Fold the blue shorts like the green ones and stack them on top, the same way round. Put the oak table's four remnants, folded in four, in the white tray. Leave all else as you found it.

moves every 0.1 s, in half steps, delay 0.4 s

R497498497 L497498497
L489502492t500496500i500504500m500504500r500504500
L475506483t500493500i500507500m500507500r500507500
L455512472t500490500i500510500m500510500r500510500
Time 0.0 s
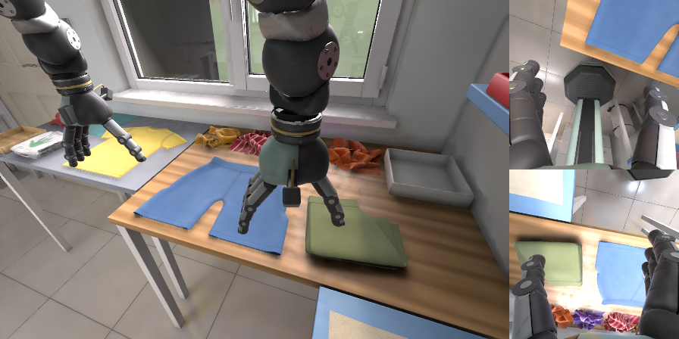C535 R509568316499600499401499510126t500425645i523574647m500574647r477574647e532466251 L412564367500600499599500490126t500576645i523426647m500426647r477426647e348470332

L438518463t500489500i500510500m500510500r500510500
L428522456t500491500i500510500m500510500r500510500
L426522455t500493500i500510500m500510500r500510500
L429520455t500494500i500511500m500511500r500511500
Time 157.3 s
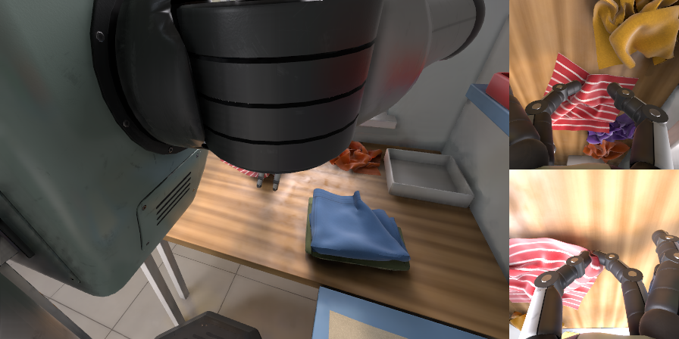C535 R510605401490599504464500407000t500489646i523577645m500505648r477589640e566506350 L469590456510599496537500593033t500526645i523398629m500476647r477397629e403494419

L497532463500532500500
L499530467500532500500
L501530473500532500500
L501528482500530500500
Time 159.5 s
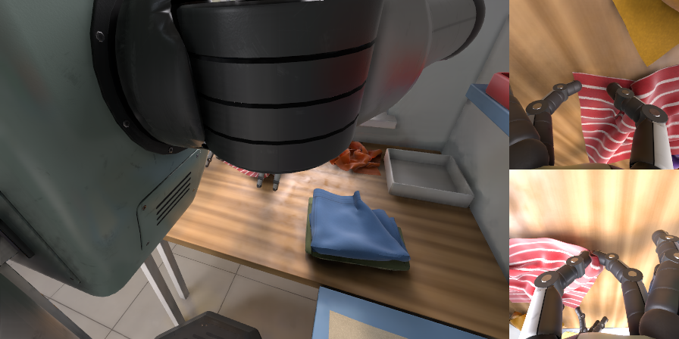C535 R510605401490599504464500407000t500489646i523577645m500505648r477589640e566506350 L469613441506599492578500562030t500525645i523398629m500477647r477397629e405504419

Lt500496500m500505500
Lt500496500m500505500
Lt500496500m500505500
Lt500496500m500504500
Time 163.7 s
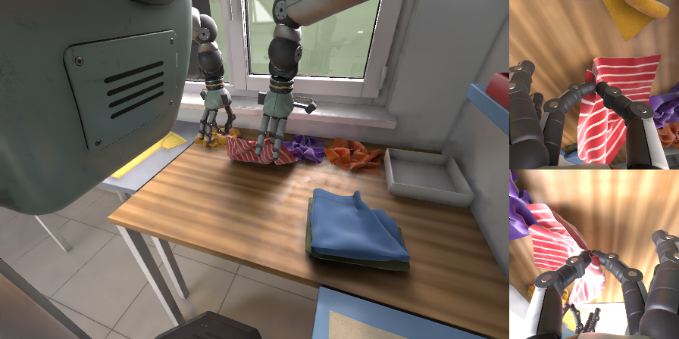C535 R510579401490599504464500407000t500489646i523577645m500505648r477589640e566480350 L469587440506599492578500563000t500511645i523421645m500495647r477423645e405477419

R476458487e490468507 L455444466500480500500
R476458484499500499500e489456509 L456444465500482500500
R476458484e486458509 L456446465499482501500
R476460482e486456506 L457448463499482501500
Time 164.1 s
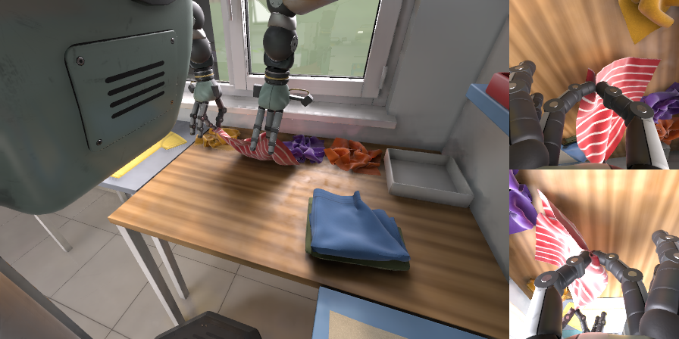C535 R507573400490599504464500407000t500489646i523577645m500505648r477589640e566477351 L462578436508599493571500571000t500511645i523422645m500495647r477423645e395472420

R476460482500502500500e484454504 L457448460499482501500
R475456480 L457446460500482500500
R474456477 L457448460500486500500
R473456476 L456450459499488501500
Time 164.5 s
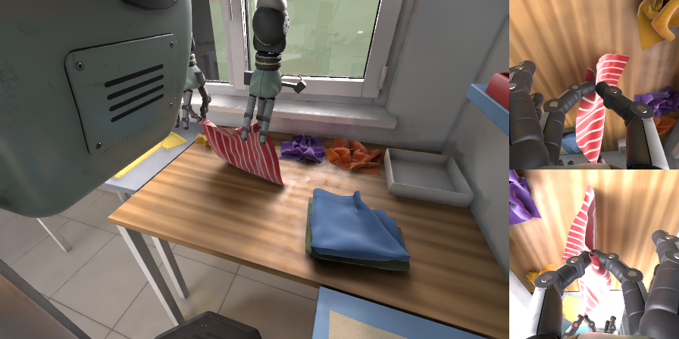C535 R502564397491599504464500407000t500489646i523577645m500505648r477589640e564469352 L452566429509599494560500580000t500511645i523422645m500495647r477423645e381466419

R470456473e486460500 L457450458499488501500e453474479
R472456469e482448496 L459452456500488500500e453476476
R470454468e484454496 L459452453500490500500e453478473
R470456465 L459454453499490501500e458468472
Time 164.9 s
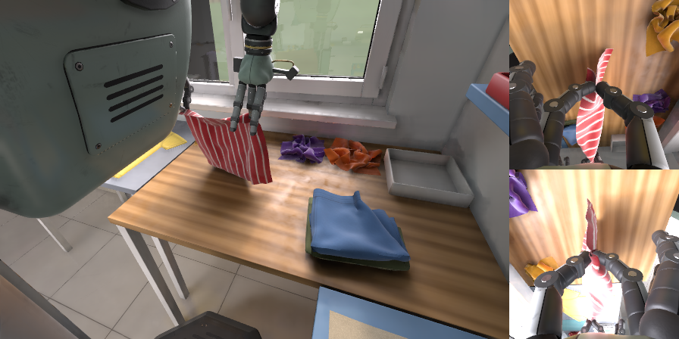C535 R496554393491599504463500407000t500489646i523577645m500505648r477589640e562461352 L443555421509599495550499587000t500511645i523422645m500495647r477423645e368461415

R470456465 L460454455497490500500e458464466
R476464470 L469464460499492501500
R483474477 L479474470499494501500
R490486487 L490486484
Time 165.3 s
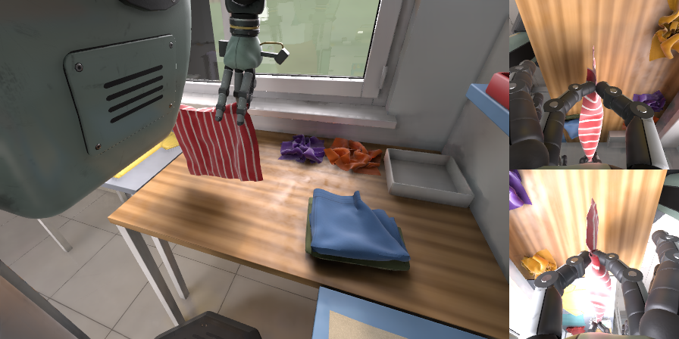C535 R490545387491599504463500407000t500489646i523577645m500505648r477589640e559451351 L434545411510599496542499591000t500511645i523422645m500495647r477423645e357456409

hold
R501498499
L500498497
hold
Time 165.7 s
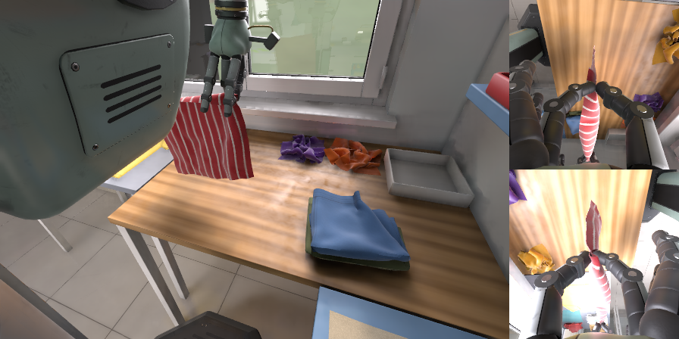C535 R485538381491599504463500407000t500489646i523577645m500505648r477589640e557446350 L427538404510599496537500593000t500511645i523422645m500495647r477423645e349450403

hold
hold
R501500496
R501500496
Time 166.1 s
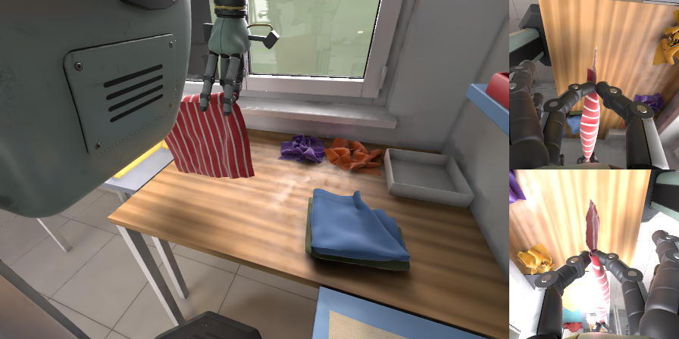C535 R485538382491599504463500407000t500489646i523577645m500505648r477589640e557446350 L427538404510599496537500593000t500511645i523422645m500495647r477423645e348450403

hold
hold
hold
hold
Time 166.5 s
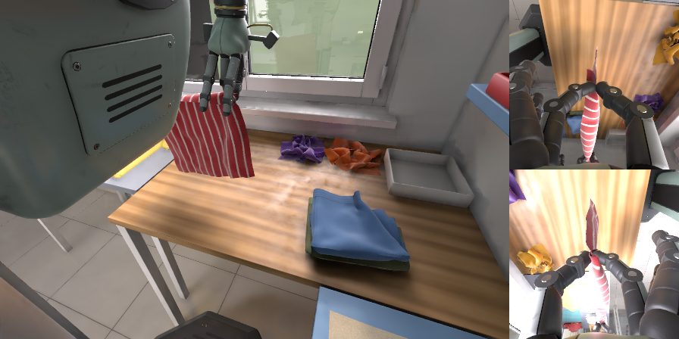C535 R485538381491599504463500407000t500489646i523577645m500505648r477589640e557446350 L427538404510599496537500593000t500511645i523422645m500495647r477423645e348450403

R500498497
hold
hold
hold
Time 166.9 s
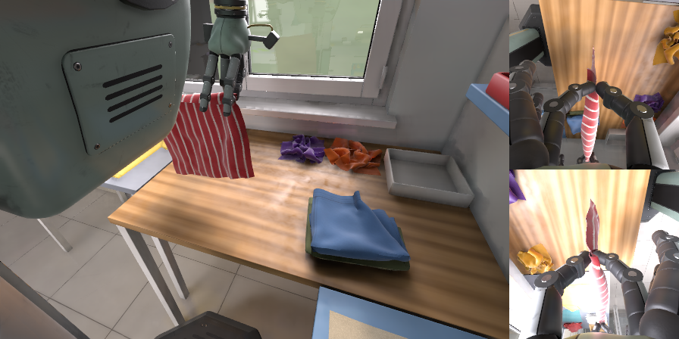C535 R485538381491599504463500407000t500489646i523577645m500505648r477589640e557446350 L427538404510599496537500593000t500511645i523422645m500495647r477423645e348450403

hold
hold
hold
hold
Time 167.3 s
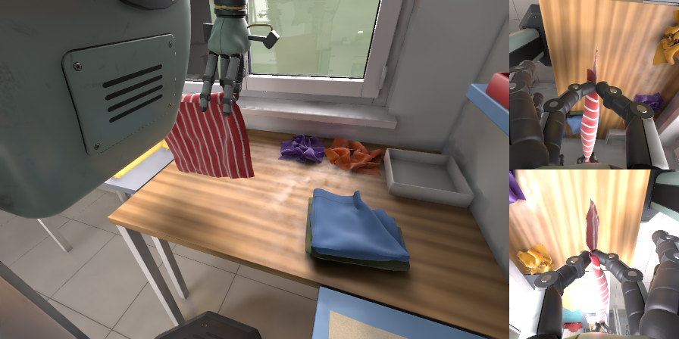C535 R485538381491599504463500407000t500489646i523577645m500505648r477589640e557446350 L427538404510599496537500593000t500511645i523422645m500495647r477423645e348450403

hold
hold
hold
hold
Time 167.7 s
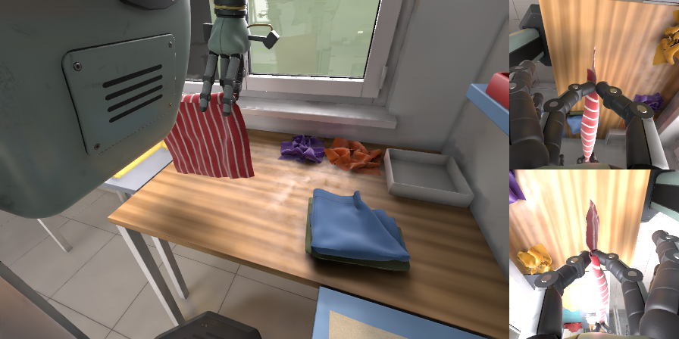C535 R485538381491599504463500407000t500489646i523577645m500505648r477589640e557446350 L427538404510599496537500593000t500511645i523422645m500495647r477423645e348450403

hold
hold
hold
hold
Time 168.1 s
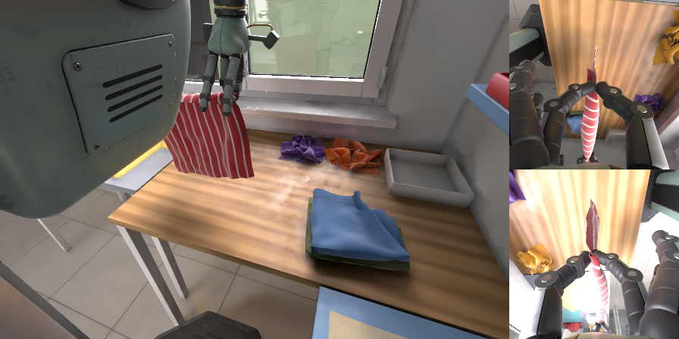C535 R485538381491599504463500407000t500489646i523577645m500505648r477589640e557446350 L427538404510599496537500593000t500511645i523422645m500495647r477423645e348450403

hold
R500512497 L501506499
R501528499 L501514499
R501542501 L500522500
R501550504 L501526501
R501554504 L503528503
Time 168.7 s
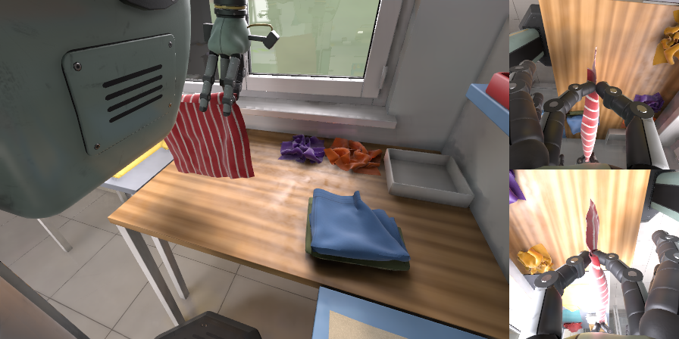C535 R485538381491599504463500407000t500489646i523577645m500505648r477589640e557446350 L427538404510599496537500593000t500511645i523422645m500495647r477423645e348450403

R504550504 L504528504
R504544504 L504528507
R504540507e499520510 L504528507
R506534511 L506526511
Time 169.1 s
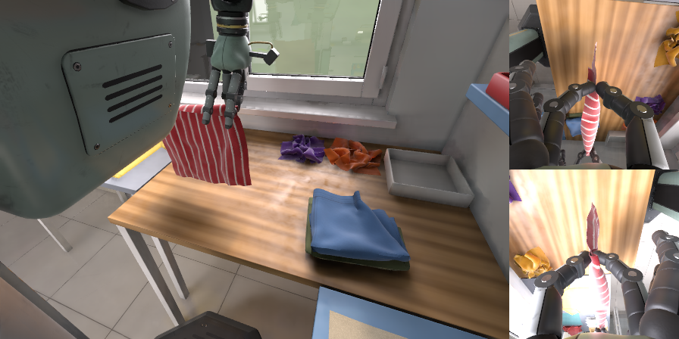C535 R485547382491599503463500407000t500489646i523577645m500505648r477589640e557451353 L427542405510599496537501593000t500511645i523422645m500495647r477423645e349453405

R507528516 L507524516
R510526521 L509524520
R511526523 L511526523
R513524524 L511526525
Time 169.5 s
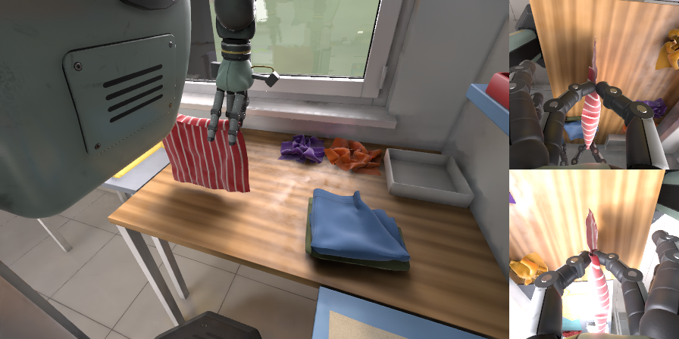C535 R485557383490599503463500407000t500489646i523577645m500505648r477589640e556458356 L428549407510599495537501593000t500511645i523422645m500495647r477423645e351456407

R511524525 L511524525e520508511
R511526525 L511526525e520506511
R511526525 L511526525
R511528525 L511526525
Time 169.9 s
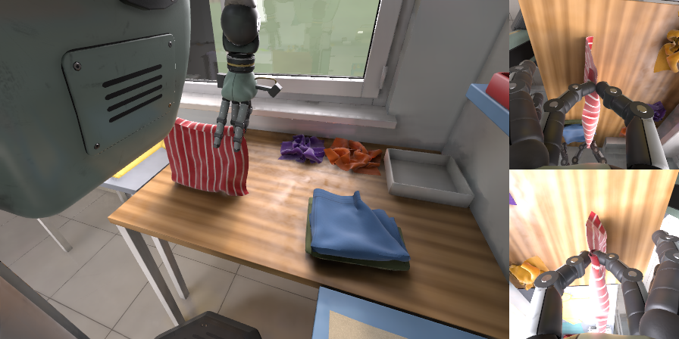C535 R487563388491599503463500407000t500489646i523577645m500505648r477589640e556462358 L430555411510599495537501593000t500511645i523422645m500495647r477423645e354459409

R511528528 L513528527
R513528530 L511528528
R514528528 L513526530
R513528530 L513528530
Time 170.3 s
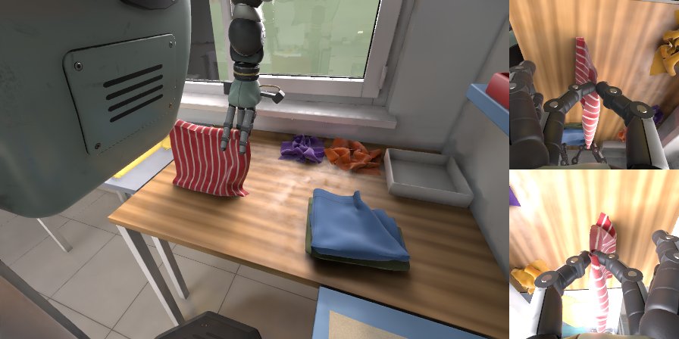C535 R490569394490599504463500407000t500489646i523577645m500505648r477589640e555465359 L432561417510599495537501593000t500511645i523422645m500495647r477423645e358461411

R513528530 L514528531
R514528531 L514528534
R516526532 L513528533
R513522527 L511524525
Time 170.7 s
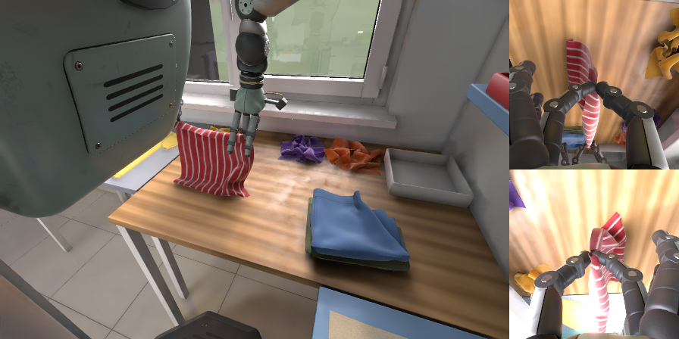C535 R492576401491599504463500407000t500489646i523577645m500505648r477589640e554470361 L435567424510599495537501593000t500511645i523422645m500495647r477423645e362464414

R509514520 L509516517
R503506508 L504506507
hold
L500498497
